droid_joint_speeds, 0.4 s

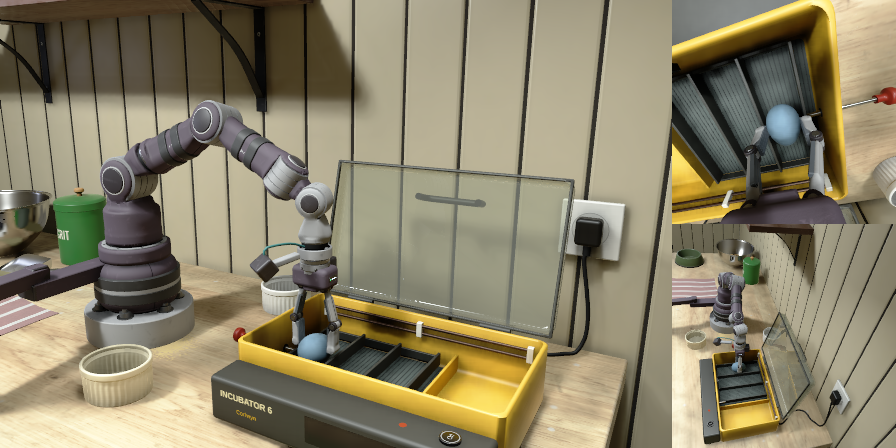R joints -8 56 -17 69 -23 53 -72, 337 9 62, 1 -1 -100, -100 0 -1, 42. Camera 740 -609 405, -50 83 -24, 86 52 0

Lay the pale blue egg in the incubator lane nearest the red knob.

[0.00, 0.02, 0.00, 0.00, 0.00, -0.02, 0.00, 0.38]
